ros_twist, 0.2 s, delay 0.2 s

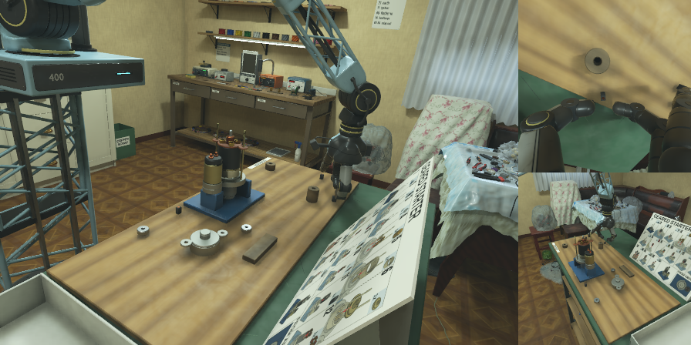R 813 304 48, -2 8 -100, -34 94 8, 27, tips 0 -27 158, 30 121 160, 0 23 160, -30 124 157. Base. Camera 913 -564 426, -35 86 -38, 91 41 10

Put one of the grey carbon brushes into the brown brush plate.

twist: {linear: {x: 0.001, y: 0.001, z: -0.056}, angular: {x: 0.00, y: 0.00, z: 0.05}}
gripper: {position: 0.019}
thumb: {thumb_x: 0.000, thumb_y: 0.012, thumb_z: 0.001}
index: {index_x: 0.000, index_y: 0.000, index_z: 0.000}
middle: {middle_x: 0.000, middle_y: 0.000, middle_z: 0.000}
ring: {ring_x: 0.000, ring_y: 0.000, ring_z: 0.000}
cmd_vel: {linear: {x: 0.000, y: 0.000}, angular: {z: 0.00}}
